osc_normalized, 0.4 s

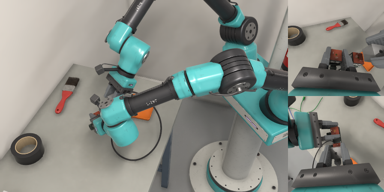R 705 -43 221, 57 10 -81, 18 -98 0, 27. L 770 -28 170, 17 -87 -46, -98 -18 -1, 30. Camera 954 757 1086, -29 -63 -72, -90 44 -2

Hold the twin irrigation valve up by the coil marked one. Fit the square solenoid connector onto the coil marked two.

[0.056, 0.004, -0.038, 0.010, -0.012, 0.014, 1.00, 0.001, -0.002, -0.003, 0.002, 0.005, -0.007, 1.00]
